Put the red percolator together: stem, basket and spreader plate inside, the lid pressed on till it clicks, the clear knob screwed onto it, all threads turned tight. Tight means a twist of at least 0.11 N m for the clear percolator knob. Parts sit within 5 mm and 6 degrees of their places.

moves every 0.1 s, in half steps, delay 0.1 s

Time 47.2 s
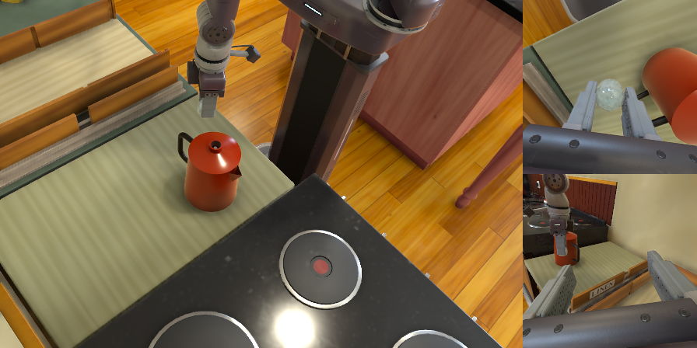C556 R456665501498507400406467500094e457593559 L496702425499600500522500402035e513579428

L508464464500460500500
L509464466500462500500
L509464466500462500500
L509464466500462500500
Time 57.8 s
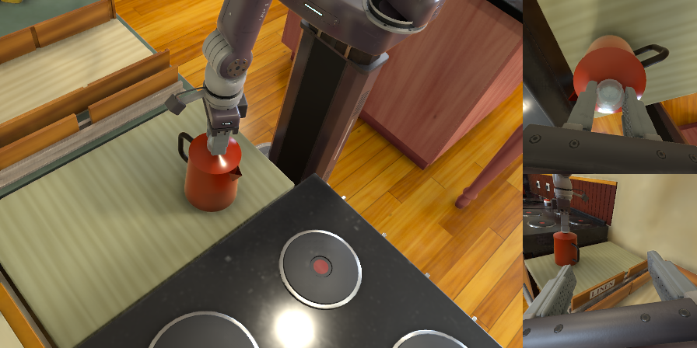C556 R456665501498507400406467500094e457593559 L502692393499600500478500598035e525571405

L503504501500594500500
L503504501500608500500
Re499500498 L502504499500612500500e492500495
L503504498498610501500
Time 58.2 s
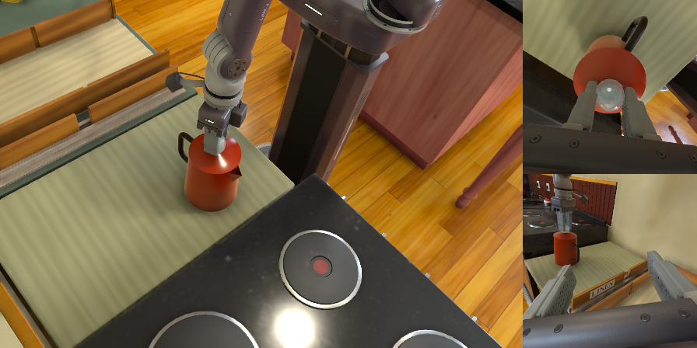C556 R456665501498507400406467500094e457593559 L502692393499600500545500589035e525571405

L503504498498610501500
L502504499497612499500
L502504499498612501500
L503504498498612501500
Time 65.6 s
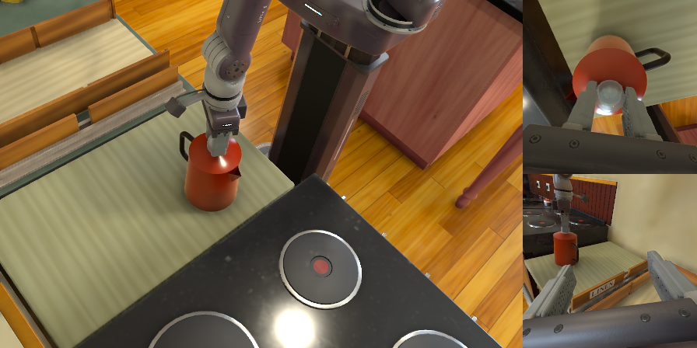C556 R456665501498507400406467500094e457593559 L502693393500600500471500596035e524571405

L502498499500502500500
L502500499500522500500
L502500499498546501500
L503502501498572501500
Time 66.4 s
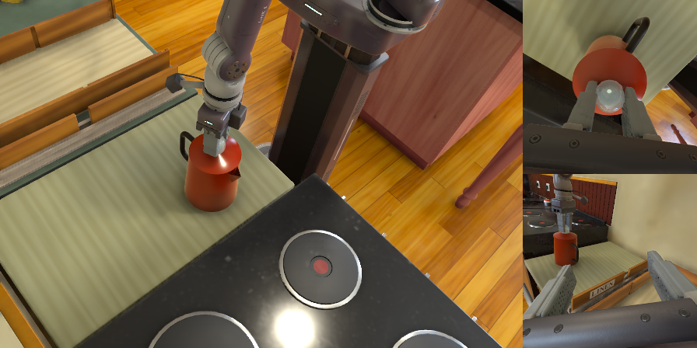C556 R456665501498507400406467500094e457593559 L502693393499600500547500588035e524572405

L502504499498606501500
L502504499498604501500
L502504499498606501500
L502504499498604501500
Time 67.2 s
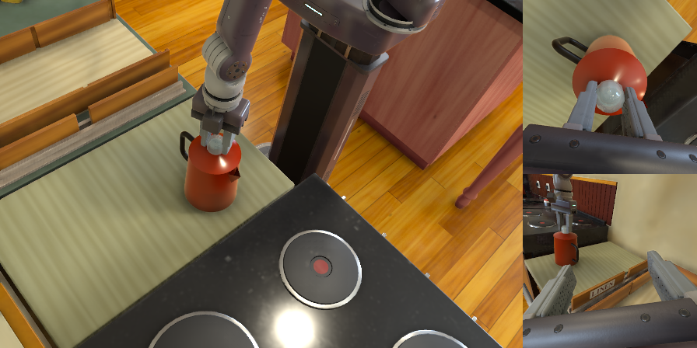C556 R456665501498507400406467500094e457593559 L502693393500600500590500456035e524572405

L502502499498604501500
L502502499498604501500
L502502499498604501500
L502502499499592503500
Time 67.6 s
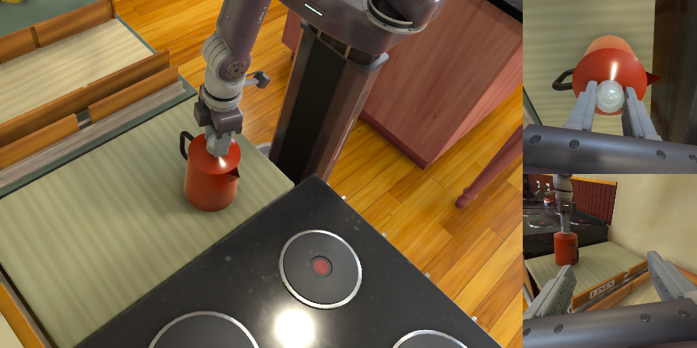C556 R456665501498507400406467500094e457593559 L502693393500600500534500406035e524572405

L502502499499574503500
L502502499498546501500
hold
hold
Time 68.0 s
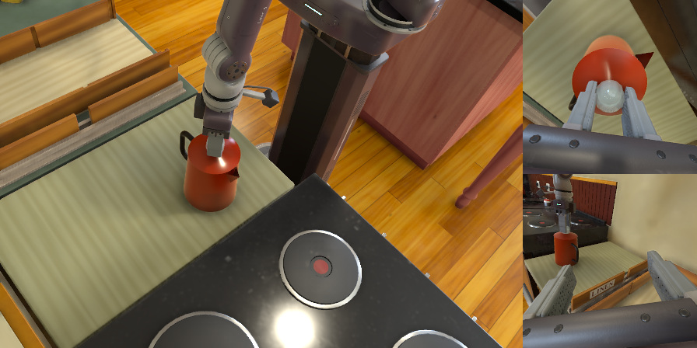C556 R456665501498507400406467500094e457593559 L502693393500600500490500401035e524572405

L503502501500524500500
L503502501500552500500
L503504501500578500500
L503504501500592500500
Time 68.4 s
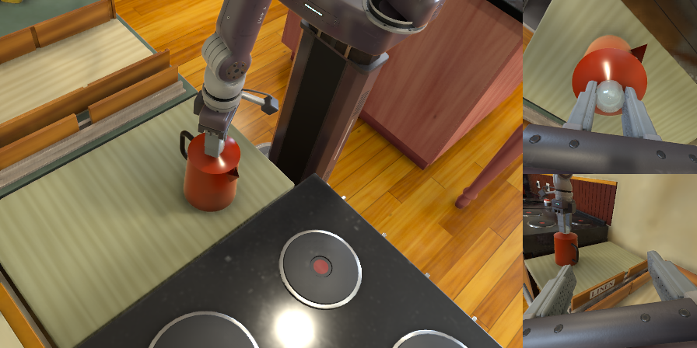C556 R456665501498507400406467500094e457593559 L502694393500600500465500406035e524572405

L503504501500586500500
L503504501500566500500
L503504501500538500500
hold
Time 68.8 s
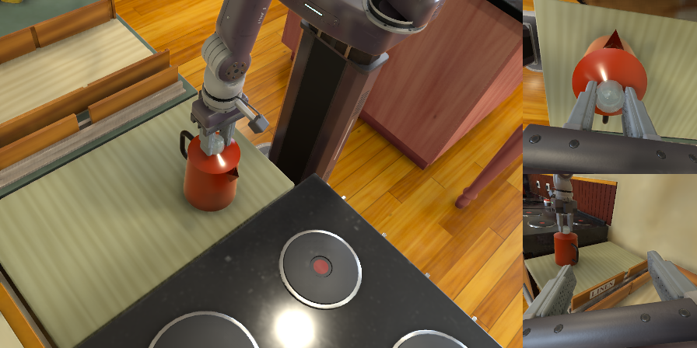C556 R456665501498507400406467500094e457593559 L502694393500600500421500439035e524572405

hold
hold
L502498499500500500500
hold
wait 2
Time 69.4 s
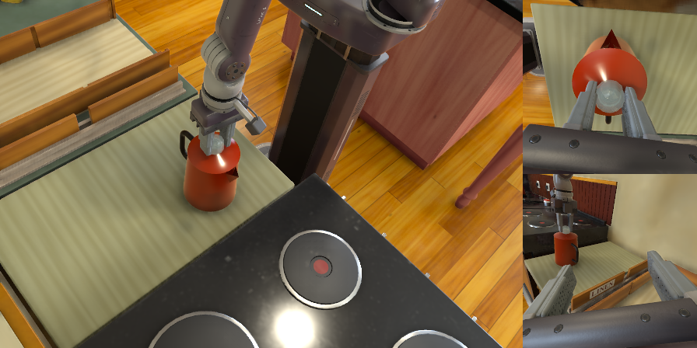C556 R456665501498507400406467500094e457593559 L502694393500600500419500441035e524572405

L503500501500500500513
hold
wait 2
L502498499500498500500
L504500500501480502500
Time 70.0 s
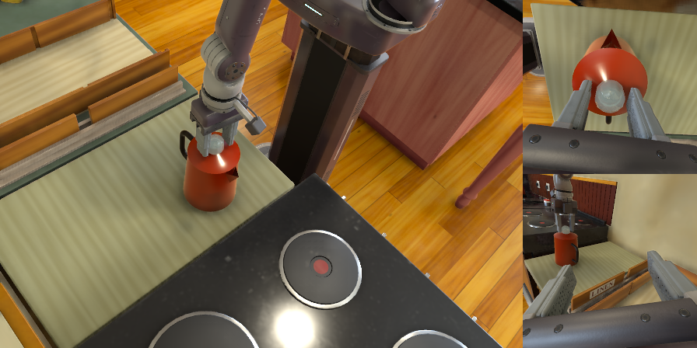C556 R456665501498507400406467500094e457593559 L502694393500600500419500441048e524572405

L506502501499452503500
L504502500500424500500
L503500501500402500500
L503498501501392502500
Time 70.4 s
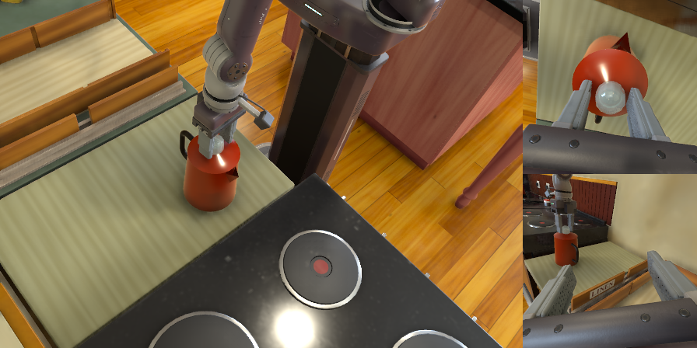C556 R456665501498507400406467500094e457593559 L502694393499600500442499419048e524572405

L503498501501388502500
L502498499500386500500
L502500499500388500500
L503500501501402502500
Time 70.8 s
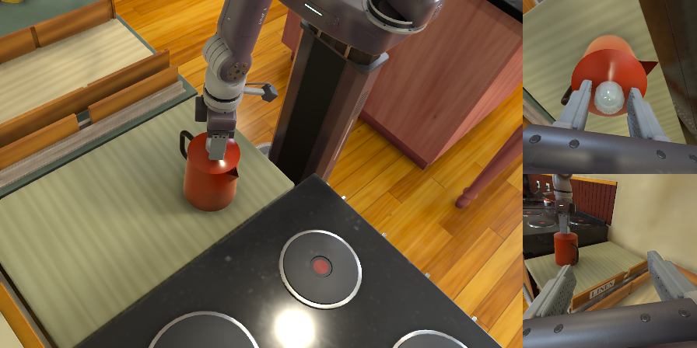C556 R456665501498507400406467500094e457593559 L502694393499600499519500402048e524572405

L503498501501418502500
L502498499501448502500
L502498499500478500500
hold
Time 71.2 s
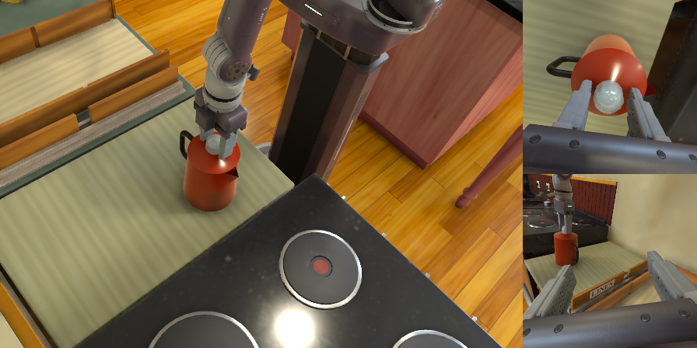C556 R456665501498507400406467500094e457593559 L502694393499600499570500429048e524572405

hold
L503500501500502500460
L503500501501502502460
L502498499501500502462
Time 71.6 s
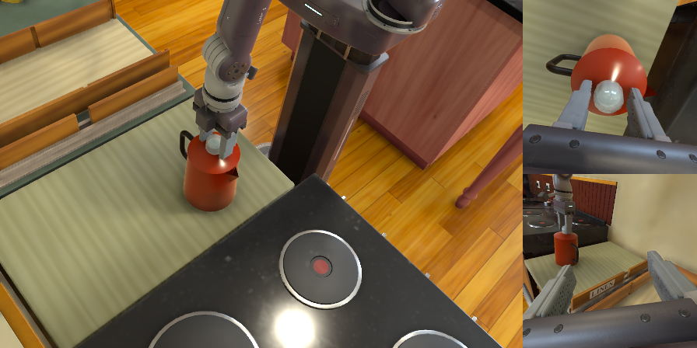C556 R456665501498507400406467500094e457593559 L502694393500600499572500430038e524572405

hold
hold
L503500501500514500500
L503500501500530500500
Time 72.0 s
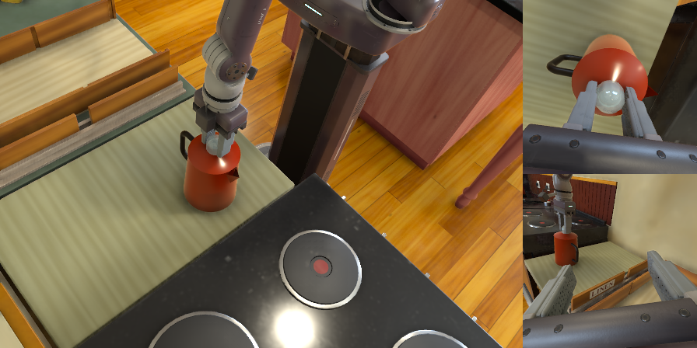C556 R456665501498507400406467500094e457593559 L502694393499600499572500430035e524572405

L503500501500548500500
L504502500500562500500
L503502501500562500500
L503500501500550500500
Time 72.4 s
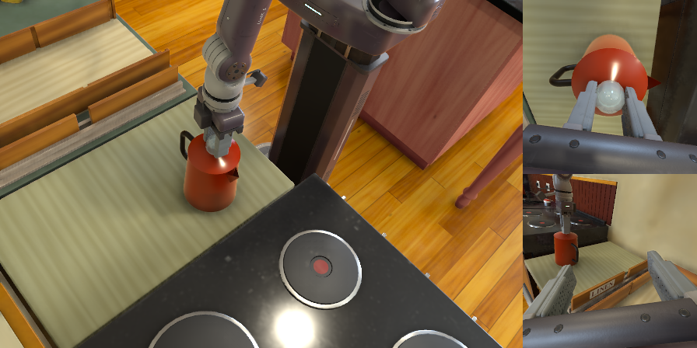C556 R456665501498507400406467500094e457593559 L502694393499600499546500411035e524572405

L503500501500532500500
hold
hold
L504510500500516500500
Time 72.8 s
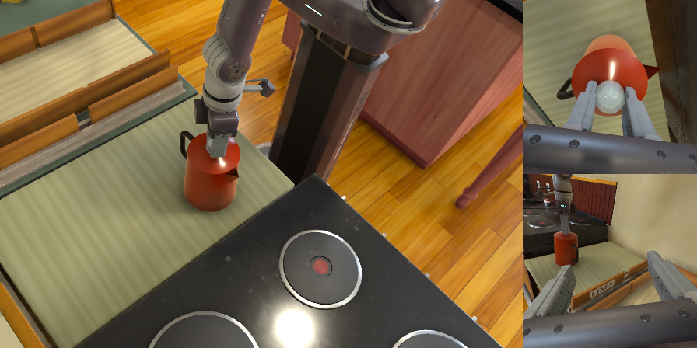C556 R456665501498507400406467500094e457593559 L502694393499600499522500402035e524572405

L504516500500536500500
L504518500500554500500
L504518500500560500500
L503518501500542500500
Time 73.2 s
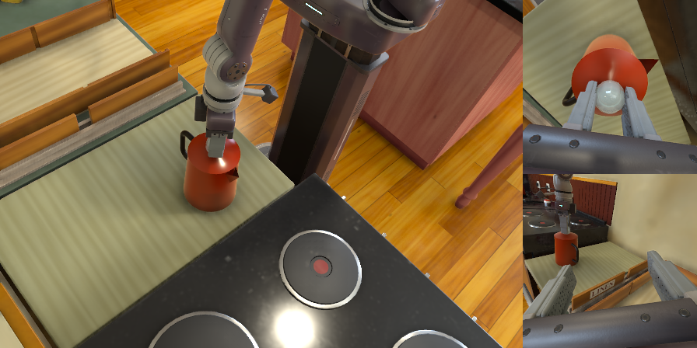C556 R456665501498507400406467500094e457593559 L502694393499600500499499400035e524573405

hold
L503518501500504500500
hold
L503518501500502500500
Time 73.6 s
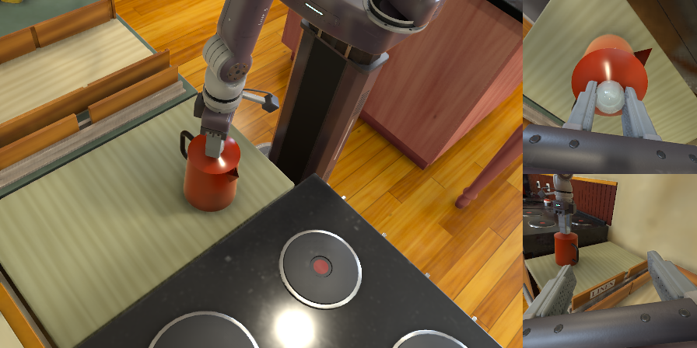C556 R456665501498507400406467500094e457593559 L502694393499600500481499402035e524573405

L504518500500512500500
L504518500500524500500
L503518501500530500500
L503518501500528500500
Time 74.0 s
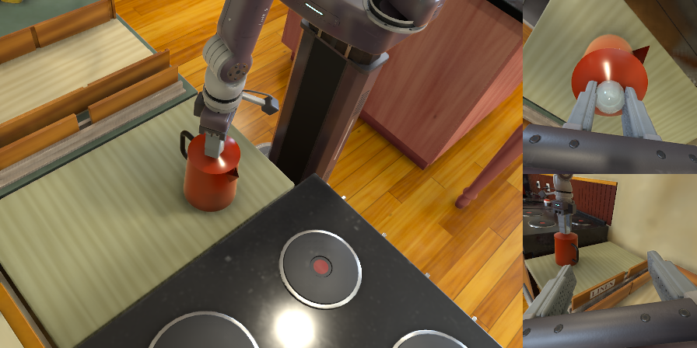C556 R456665501498507400406467500094e457593559 L502694393499600500472499404035e524573405

L503518501500518500500
hold
hold
L504518500500514500500
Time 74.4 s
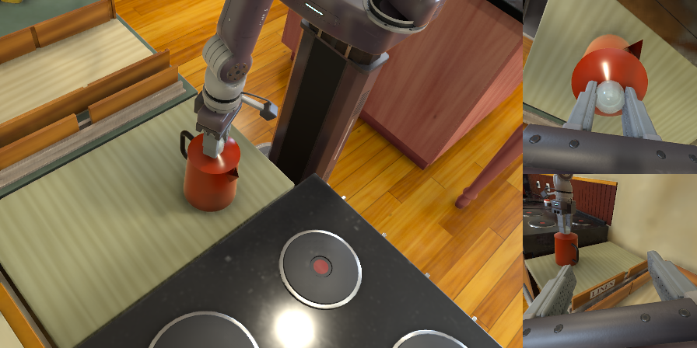C556 R456665501498507400406467500094e457593559 L502694393499600500460499408035e524573405

L504518500500526500500
L503518501499530498500
L504518500499528498500
L506518498500518500500
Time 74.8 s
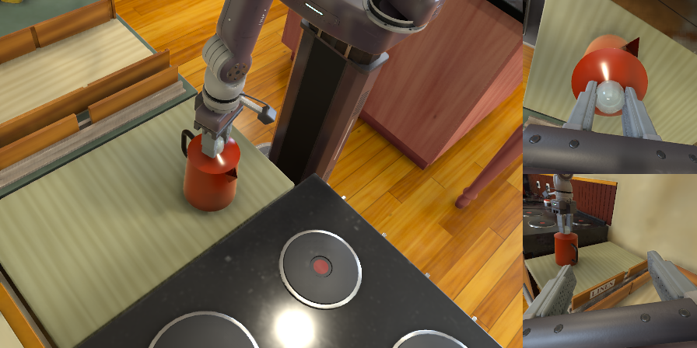C556 R456665501497507400406467500094e457593559 L502694393499600500448499415035e524573405

L506518498500508500500
hold
hold
L506512498
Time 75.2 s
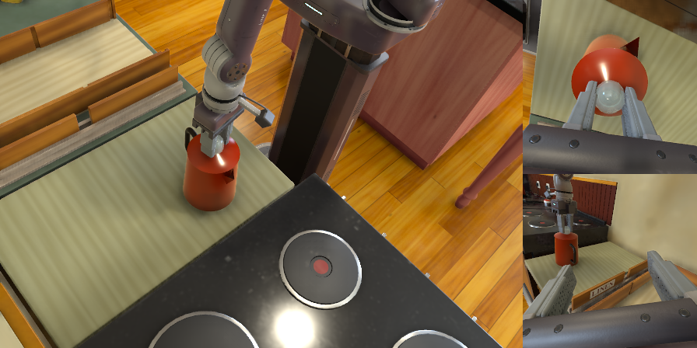C556 R456665501497507400406467500094e457593559 L502694393499600500441499419035e524573405

L506508498499502498526
hold
L502504499
hold
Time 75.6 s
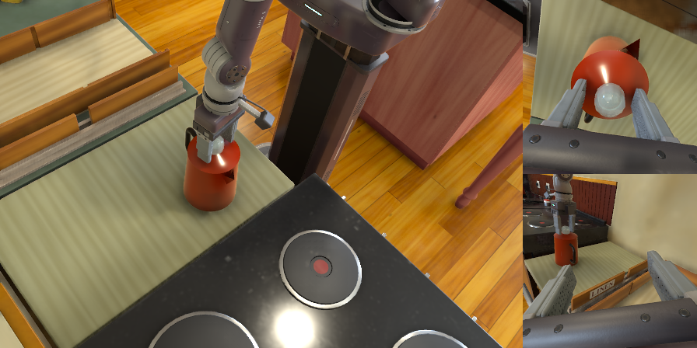C556 R456665501498507400406467500094e457593559 L502695393500600500440500420061e524574405

L503494501
L503482501
L503464501
L503444501
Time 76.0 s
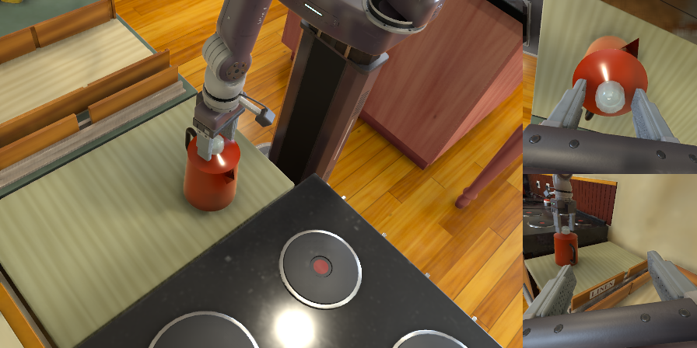C556 R456665501498507400406467500094e457593559 L502693393500600500440499420061e524572405

L509432503
L528432513
L542440521
L542456521
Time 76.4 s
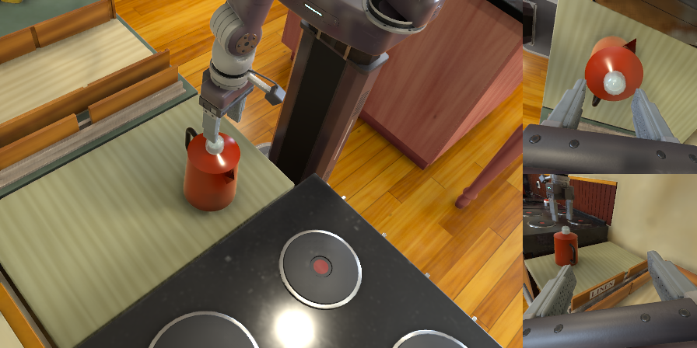C556 R456665501498507400406467500094e457593559 L506679395499600499440499420061e531561409

L532470517
L518486510
hold
hold
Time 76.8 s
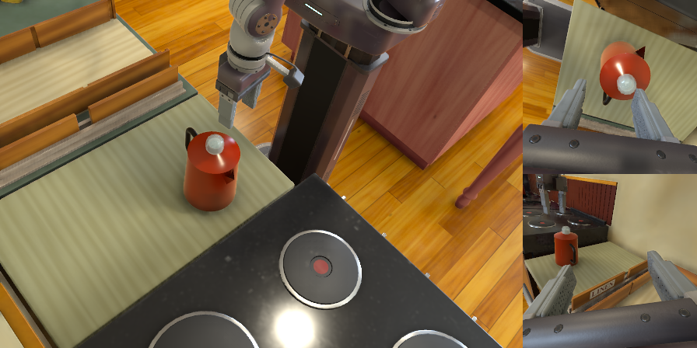C556 R456665501498507400406467500094e457593559 L511674398499600499440499420061e536554412

hold
hold
hold
L504500500
hold
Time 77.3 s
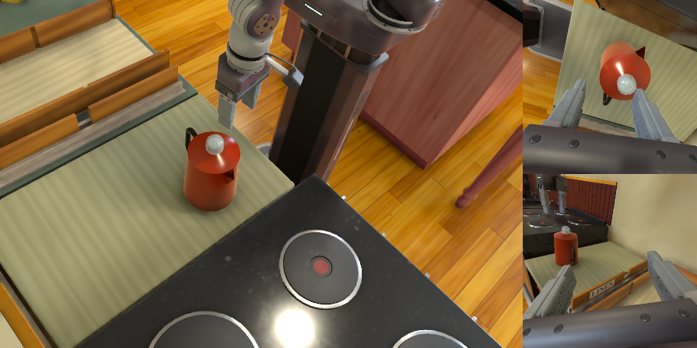C556 R456665501498507400406467500094e457593559 L511674398500600500440499420061e536554412

hold
hold
hold
hold
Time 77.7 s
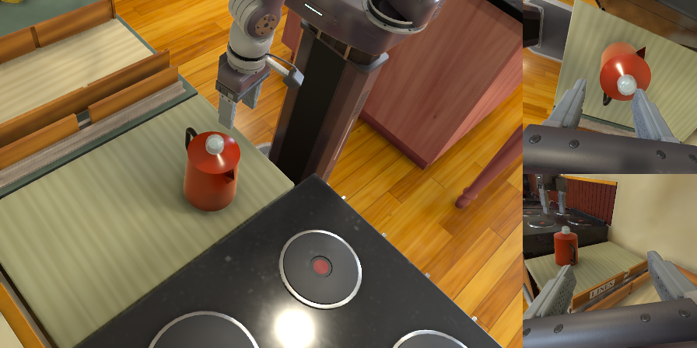C556 R456665501498507400406467500094e457593559 L511674398500600500440500420061e536554412

hold
hold
hold
hold
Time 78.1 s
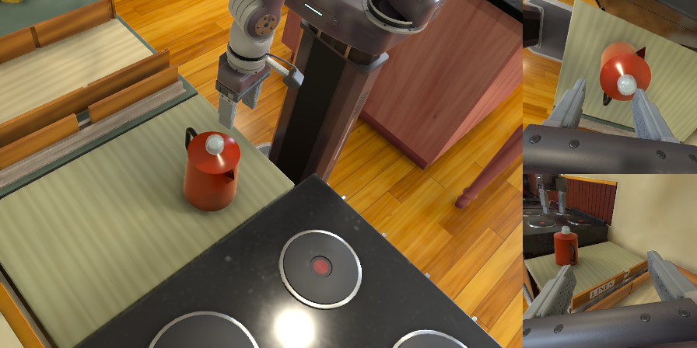C556 R456665501498507400406467500094e457593559 L511674398500600500440499420061e536554412

done
